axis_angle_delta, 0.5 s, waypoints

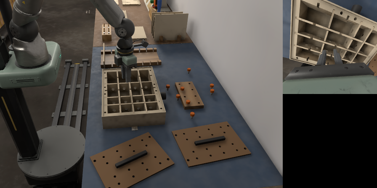R 465 -204 869, 0 0 -100, 39 -92 0, 24. Base. Camera 397 -1096 1458, 12 79 -60, 99 -14 1

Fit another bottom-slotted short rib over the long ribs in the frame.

position: 1.5 16.3 -0.3; rotation: 0.00 0.00 1.00 32.0
base: 0.0 0.0 0.0
